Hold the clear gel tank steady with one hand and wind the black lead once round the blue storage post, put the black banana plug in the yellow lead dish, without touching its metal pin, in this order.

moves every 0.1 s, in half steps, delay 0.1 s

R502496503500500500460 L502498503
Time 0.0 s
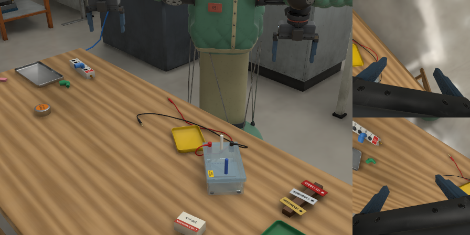C531 R429641644500600500599500488110e363604750 L592647583500600500599500488110e693609658

R506498498500498500460 L498502504500510493500
R507504493500498500460 L493512507500524481500
R512512482503496501460 L485520510498538471500
R517518475503494501460 L482524509499546465500
R523524466504492500500 L479522509499550465500e442474469
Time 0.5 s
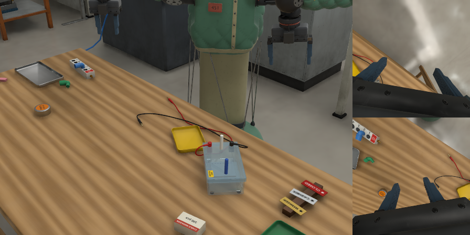C531 R431643640500600502600500491036e365603746 L589651584518598497592482465110e686607653

R528530458504490500500 L480522510499550462500e440448477
R533534452504486500500 L482520509498548463500e438440481
R533534452504486500500 L482520509498548463500e434436483
R534538449506486501500 L479522509498550463500e436450482
R533538448506488501500 L478520507498550463500e438470478
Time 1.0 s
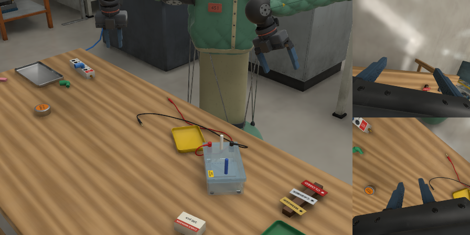C531 R438653628500600507600500502035e370600731 L583657586544588481558456431110e673592650

R536538448506488501500 L477522508499550462500e439486475
R536538448506488501500 L476520506499550462500e441486479
R534536449504486500500 L476520506498548463500e445486481
R532536450504486500500 L476518506498548463500
R532536450506486501500 L473518506498550463500
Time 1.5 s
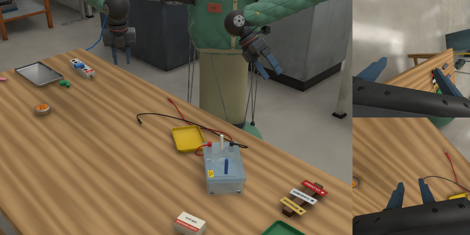C531 R446664614499599512599499513035e379599714 L577663587558570457506444417110e660586647

R533538448504488502500e549506421 L471520507498550463500
R533538448504488502500e551506421 L471520507498550463500
R532536450504486502500 L470520505499548462500
R532540453506486501500 L470520505499548462500
R532542450506486501500 L467522507499550462500e461502487
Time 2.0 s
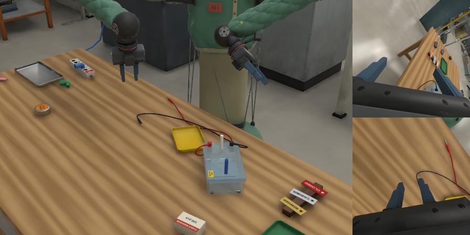C531 R454675600496598517597500525035e389601697 L568669588553549431452450428110e649581645

R530544454504488502500 L467520507499550465500
R530548454505488504500 L467520507498550463500
R525552462505488504500e553530435 L465520508498550463500
R523554469504488502500e548530442 L463522510500548464500e478510488
R516554480504488502500e539532453 L463524510499550462500e511548481
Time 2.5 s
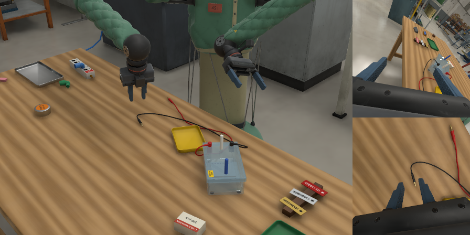C531 R460688589492597522594500535035e400606683 L559675590531534411413472459110e642579644

R509548492504490502500e528532465 L465524508498550463500e540578477
R504536500503492501500e518528476 L466524510499548465500e546582480
R500524504501494502500 L469520511499544469500e545576485
R500512507 L478512510499530479500e532554491
L490506507498516489500e513530494
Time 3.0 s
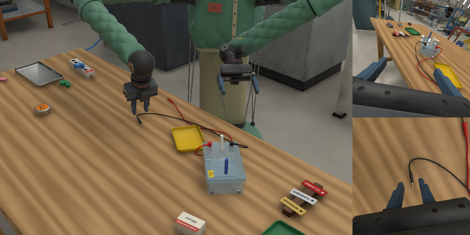C531 R461697588489597523591500541035e403610680 L550681592505528404400499495110e652594641

R501498502 L498498501e502514496
Le500512496
hold
hold
R502496503
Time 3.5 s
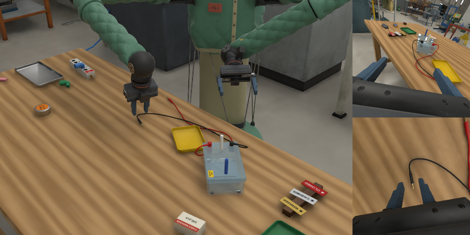C531 R461698588489597523591500541035e403610680 L550682592503527404400501497110e652595641

R503492505 L504494502
hold
hold
hold
R499506503
R499518506
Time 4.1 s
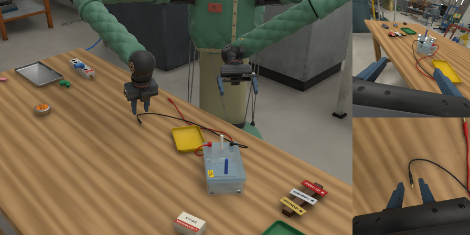C531 R461697588489597523591500541035e402610680 L550681592503527404400500497110e653595641

R498532508
R497536509
R495532508
R497526507
R500518507
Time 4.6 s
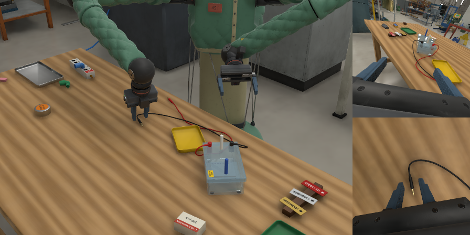C531 R460706590489597523591500541035e401614680 L550681592503527404400500497110e653595641

R500514507
hold
hold
R501498502500500500466
hold
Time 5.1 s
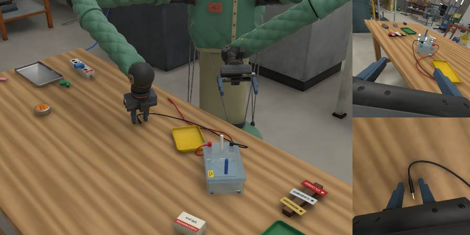C531 R460709590489597523591500541035e401615680 L550681592503527404400500497110e653595641

hold
hold
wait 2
R501494502
R501484502
R504468500e514494489
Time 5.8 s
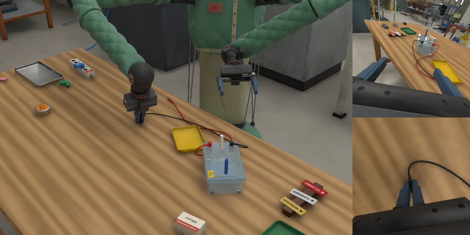C531 R460708590489597523591500541008e401615680 L550681592503527404400500497110e653595641

R516450495e522484483
R526440488e529482479
R526448485e530490476
R523464488e526498478
R516480492e523502480
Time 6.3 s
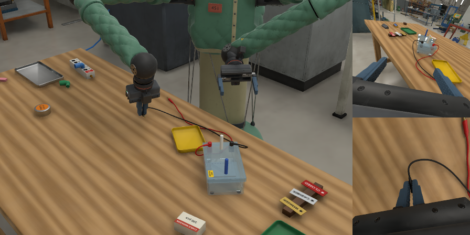C531 R464697588489597523591500541008e404610679 L551681592503527404400500497110e653595641

hold
hold
hold
hold
hold
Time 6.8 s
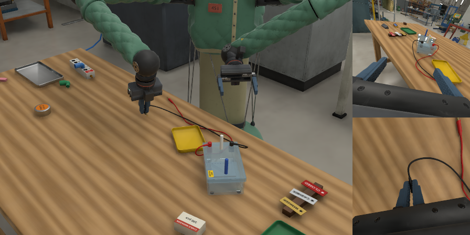C531 R465696587489597523591500541008e405609678 L550681592503527404400500497110e653595641

R514484496497514499500
R530468488494530499500
R549448476491550497500
R561436470489566498500e536484474
R570428464487576499500e541472476
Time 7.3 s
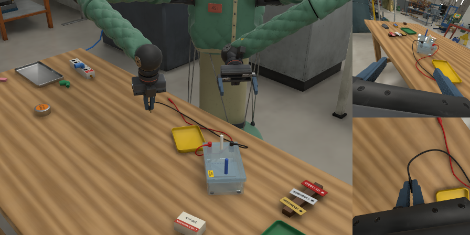C531 R473688582498598520600500510008e408606677 L550681592503527404400500497110e653595641

R571428463486576500500
R569426460485576503500
R568428461486574504500
R571428459487576506500e566458469
R573430458487576509500e576454467
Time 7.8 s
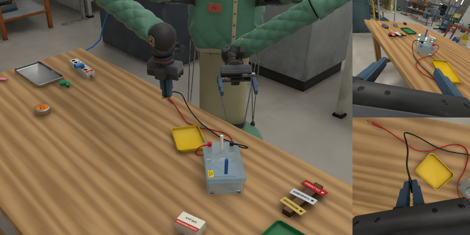C531 R491670572504600508584501446008e418595672 L550681592503527404400500497110e653595641

R573430455488576510500e589454464
R573438458490576511500e596464461
R579440456490578511500e612466456
R579444456493576512500e620472458
R580450458496574512500
